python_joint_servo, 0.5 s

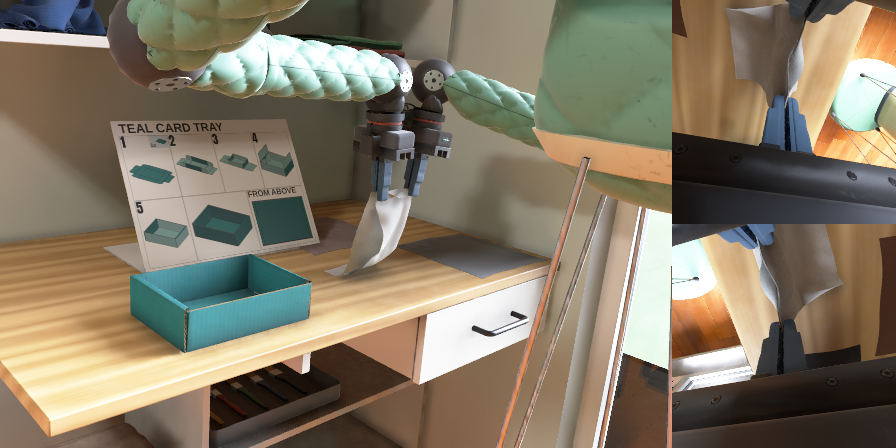R joints 9 47 -14 117 56 -101 -52, 614 -388 977, 3 14 -99, 99 -12 1, 3. L joints 68 1 -92 89 67 -84 -8, 623 -299 976, 1 -6 -100, -99 13 -1, 2. Torso joints 886. Base. Camera -83 670 1221, 62 -74 -25, -75 -65 7
right.servo_j([0.155, 0.815, -0.242, 2.044, 0.979, -1.759, -0.905])
right.gripper.move(0.003)
left.servo_j([1.178, 0.019, -1.606, 1.558, 1.166, -1.466, -0.142])
left.gripper.move(0.002)
torso.move(0.886)
base.move(0.000, 0.000, 0.000)

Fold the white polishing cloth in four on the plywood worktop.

right.servo_j([0.330, 0.930, -0.370, 2.056, 1.141, -1.757, -0.796])
right.gripper.move(0.000)
left.servo_j([1.242, 0.030, -1.547, 1.578, 1.239, -1.529, -0.156])
left.gripper.move(0.000)
torso.move(0.885)
